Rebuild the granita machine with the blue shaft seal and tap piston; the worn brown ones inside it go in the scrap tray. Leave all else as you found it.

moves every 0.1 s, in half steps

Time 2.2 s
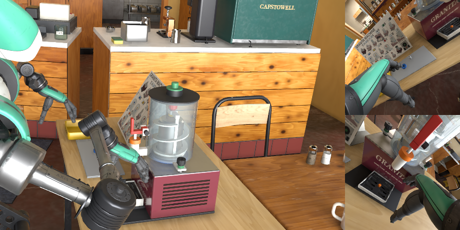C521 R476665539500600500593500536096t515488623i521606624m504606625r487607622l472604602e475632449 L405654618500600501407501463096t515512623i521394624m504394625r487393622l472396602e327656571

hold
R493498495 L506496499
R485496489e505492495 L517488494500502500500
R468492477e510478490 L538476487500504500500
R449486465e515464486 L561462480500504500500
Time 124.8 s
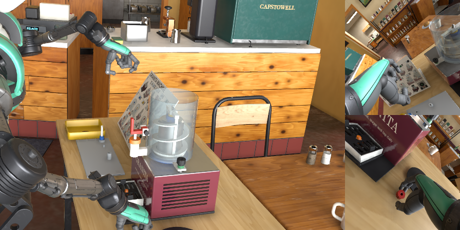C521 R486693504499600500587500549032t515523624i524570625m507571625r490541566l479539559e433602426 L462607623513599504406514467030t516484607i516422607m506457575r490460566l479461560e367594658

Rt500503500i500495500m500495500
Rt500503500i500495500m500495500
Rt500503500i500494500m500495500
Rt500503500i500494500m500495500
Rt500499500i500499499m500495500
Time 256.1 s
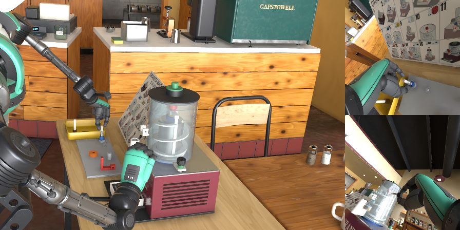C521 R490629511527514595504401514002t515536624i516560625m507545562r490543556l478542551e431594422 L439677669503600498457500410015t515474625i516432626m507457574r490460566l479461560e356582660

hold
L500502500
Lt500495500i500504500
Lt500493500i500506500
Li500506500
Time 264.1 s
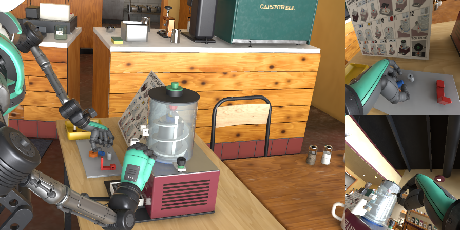C521 R490629511527514595504401514002t515536624i516560625m507545562r490543556l478542551e431594422 L447688633528594479440500420017t517476607i517430608m507457574r490460566l479461560e366589659

L498518506
L498524506
L500524504502500501500
L501522503
L499520502
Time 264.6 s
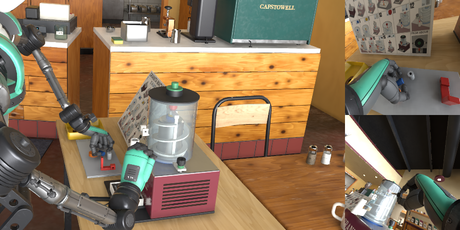C521 R490629511527514595504401514002t515536624i516560625m507545562r490543556l478542551e431594422 L447694634527594480440500420017t517476607i517430608m507457574r490460566l479461560e368592658

L493512503
L488506504
L484506506
L484506506m499500502
L484504506
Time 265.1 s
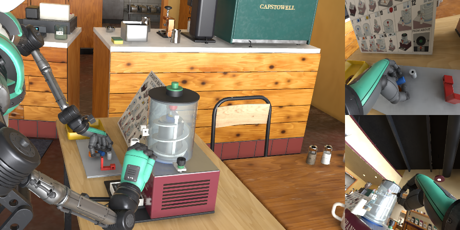C521 R490629511527514595504401513002t515536624i516560625m507545562r490543556l478542551e431594422 L445695635527594480440501420017t517476607i517430608m506457573r490460566l479461560e367592658

L488504504m499500503
Lm500500501
hold
L501500498
L504500498m500500499
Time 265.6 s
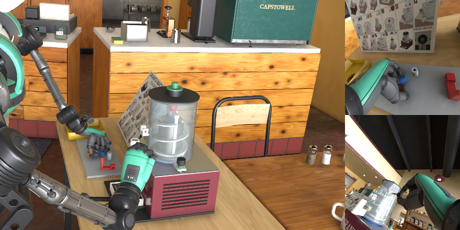C521 R490629511527514595504401513002t515536624i516560625m507545562r490543556l478542551e431594422 L444696636527594480440500420017t517476607i517430608m506457575r490460566l479461560e366592659

hold
Lr499500501
hold
hold
hold
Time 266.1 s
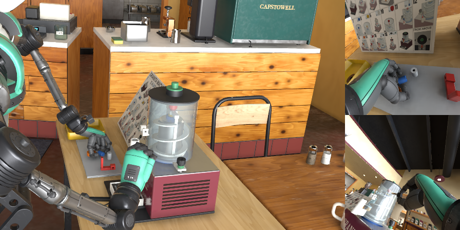C521 R490629511527514595504401514002t515536624i516560625m507545562r490543556l478542551e431594422 L444696636527594480440500420017t517476607i517430608m506457574r490460566l479461560e366592658

hold
L500502500
Lr501500501
L498504499
Lt500497500i500503500
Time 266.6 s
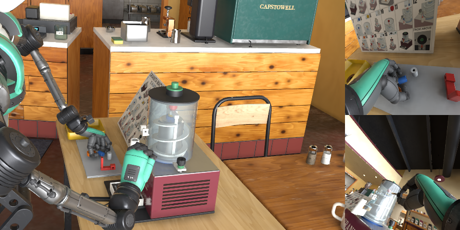C521 R490629511527514595504401513002t515536624i516560625m507545562r490543556l478542551e431594422 L444696636527594480440501420017t517476607i517430608m506457574r490460566l479461560e366592658

Lt500495500i500505500
Li500505500r499500500
Li500505500
Li501505500
Lt500498500i501505500r500500501
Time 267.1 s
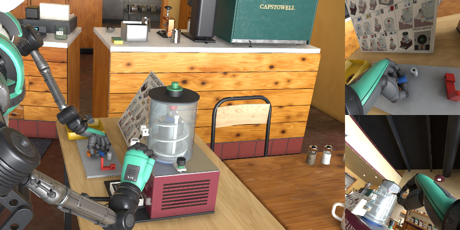C521 R490629511527514595504401513002t515536624i516560625m507545562r490543556l478542551e431594422 L444696636527594480440501420008t517471607i518438608m506457574r490460565l479461560e366592658

Lt500503500i501506500
Lt500503500i500506500
Lt500500499i500501499
Lt500496499i500502498m500500499r500500499l500500499
Lt501493498i501503497m500500497r500500497l501500497
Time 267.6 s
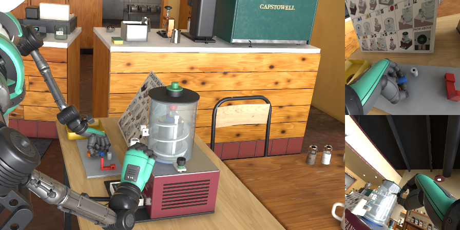C521 R490629511527514595504401513002t515536624i516560625m507545562r490543556l478542551e431594422 L444696636527594480440500420006t517471606i518441608m506457573r490460565l478461559e366592658

Lt501495499
Lt500496499i501505498m500500497r500500497l501499497
Lt500498499i501504499m500500497r500500497l501500497
Li500504499m500500497l500500498
Lt500498499m500500497r500499497l500500498
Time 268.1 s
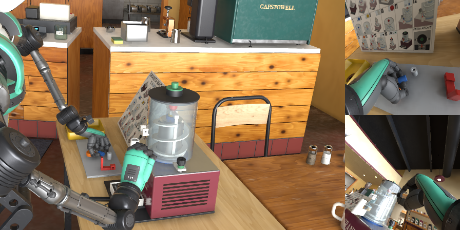C521 R490629511527514595504401513002t515536624i516560625m507545562r490543556l478542551e431594422 L444696636527594480440500420005t518469606i519441608m506457569r490460560l479461555e366592658

Li501506497m500500497l500499498
Lm500500497r500499498
Lm500500497r500499498l500499498
L500500500m500499498
L500496500501500503500
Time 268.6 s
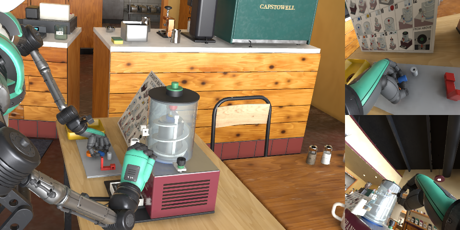C521 R490629511527514595504401513002t515536624i516560625m507545562r490543556l478542551e431594422 L444696636527594480440500420005t518468607i519441608m506456564r490459557l478459552e366592658

L503490499503500507500t499498498m500499499r500499499l500499499
L503484499508500510500t499499498i500504498
L503480499512500515500t499500499i500503499m500500501r500499501l501500501
L504480498514502519500m500500503r500500503l501501502
L504480498518502521500l501501503e534488498
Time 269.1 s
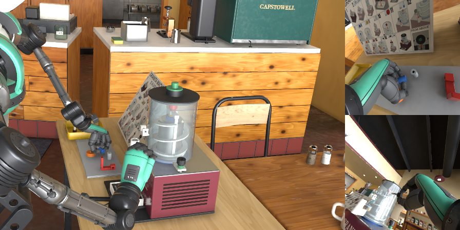C521 R490629511527514595504401513002t515536624i516560625m507545562r490543556l478542551e431594422 L444692636515598489439500420006t517469606i518440608m506456565r490458558l479459553e369590659

L504480498520500525500i501504498m500500503r500501502e543488496
L507478497521500527500
L505476496522500528500
L505476496522500528500t500498499i501505498
L505478496521500527500m500500499r499499499l500500499
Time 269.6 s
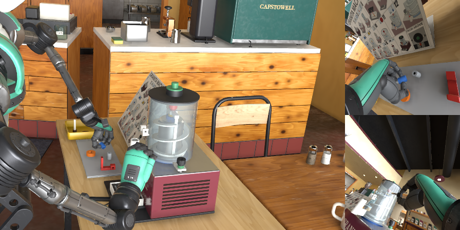C521 R490629511527514595504401514002t515536624i516560625m507545562r490543556l478542551e431594422 L444686635490599508440500420006t517469606i519441608m506456568r490459560l479460554e380588657

L504482498518500523500t500497498m500500498r499499498
L503488499514500516500m500500497l500499498
L503492499508500510500t500498499i500504498
Lt500500499i500503498m501500500l501500500
Lm500500502r500500501l501501501
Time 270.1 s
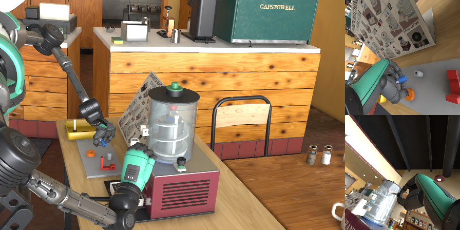C521 R490629511527514595504401514002t515536624i516560625m507545562r490543556l478542551e431594422 L444684635479597516440500420006t518469606i518440608m507456565r490458558l479459553e387588654

Li501504498r500501502l500501502
Lm500500502
hold
hold
L497500501500504500500
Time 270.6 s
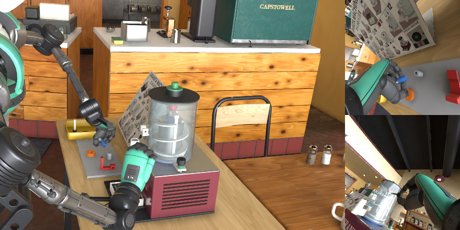C521 R490629511527514595504401514002t515536624i516560625m507545562r490543556l478542551e431594422 L444684635479597516439500420006t518469606i519441608m507456567r490459560l478460554e387588654

L496498502502510501500
L491496506504520500500
L489494510506528499500
L486492510506534499500
L486492510507538497500
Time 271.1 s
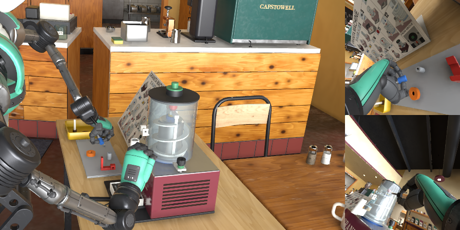C521 R490629511527514595504401513002t515536624i516560625m507545562r490543556l478542551e431594422 L442682638484596525422503437006t518469606i519441608m507456567r490459560l478460554e381587657

L486494510507538497500e446498513
L485494509506538499500t499498499i500504498l501500500e440500512
L485492512506538499500i500505498m500500499e437498510
L484492514507538497500m500500498r500499499l501499499
L485494512507538497500t500497499i501506497r500499498l500499498
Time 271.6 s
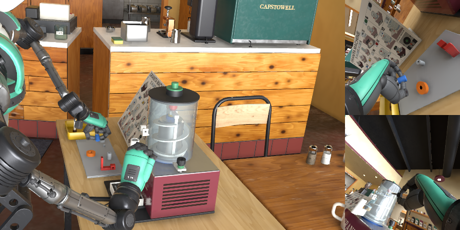C521 R490629511527514595504401514002t515536624i516560625m507545562r490543556l478542551e431594422 L438680641496594535405508469005t517469606i518441608m507456566r490458559l479459554e366585660

L485494512507538497500m500500497r500499497e441492503
L485492512506538499500l500499498e438490501
L484494514506536499500m500499498r500499498
L486492515507536497500
L484494514507538497500
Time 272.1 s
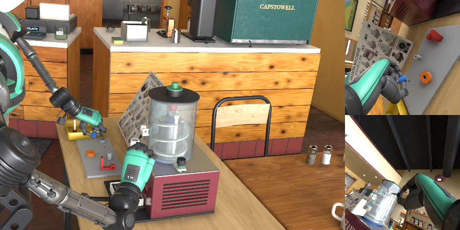C521 R490629511527514595504401514002t515536624i516560625m507545562r490543556l478542551e431594422 L435678645511591540401510504005t517468607i518441608m507455563r490457556l478458551e351582660

L484494514506538499500
L484494514507538500500
L486492515508538498500
L484492514507538497500
L484494514506538499500
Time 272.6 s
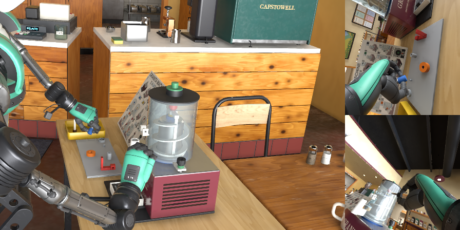C521 R490629511527514595504401513002t515536624i516560625m507545562r490543556l478542551e431594422 L432677648525588540407509536005t517468607i518441608m507455563r490457556l478458551e339579658

L486494515506538499500
L488492516507538497500
L486494517507536500500
L486498515507536500500
L488500511507536497500
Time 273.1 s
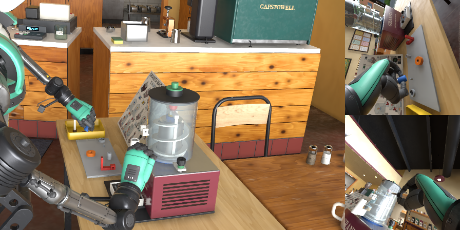C521 R490629511527514595504401513002t515536624i516560625m507545562r490543556l478542551e431594422 L428676652539585534427506568006t517468607i518441608m507455563r490457556l478458551e331579655

L493502507509526494500e475524487
L495504504511514490500e490510494
L496504502509508489500i501505498
L497504501509504489500t500499499i501503499m500501501r500500501l501501501
L497504501509502489500m500501503r500501502l501501502
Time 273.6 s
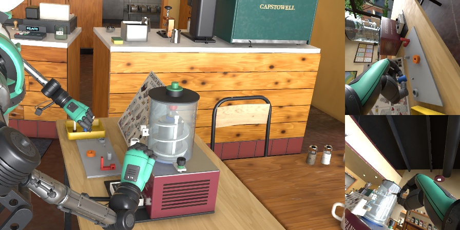C521 R490629511527514595504401514002t515536624i516560625m507545562r490543556l478542551e431594422 L427676653550579536436506576006t517468607i518440609m507455563r490457556l478458552e328582653

L497506498508500491500r500501503
L497506498508500491500m500500503l500501502
L498506499508500491500
L500506500508500491500
L499506502508500491500
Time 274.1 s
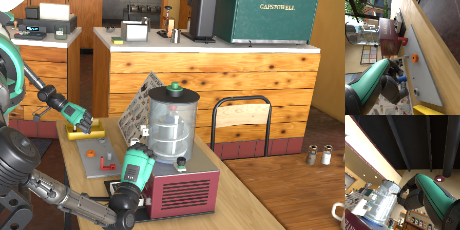C521 R490629511527514595504401514002t515536624i516560625m507545562r490543556l478542551e431594422 L427678653557571542436506577005t517468607i519440609m507456567r490458559l478460554e330581654

L496510500512498484500
L497516498519498474500
L497522498525498471500
L498524499527496469500
L498524499525496471500t499499498i500505497e577532513
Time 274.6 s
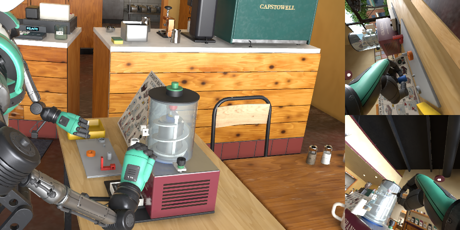C521 R490629511527514595504401514002t515536624i516560625m507545562r490543556l478542551e431594422 L427682653569546555436506576005t517468607i519440609m507456567r490458559l478460554e345581659

L498522499523498472500t499498498e568542505
L499522497516498479500i501506497m500500499r500500499l501499499e550542499
L499520497511498486500m500500498r500500498e534536495
L499522497m500500497r500499498l500499498
L499524497t500499499i501504499
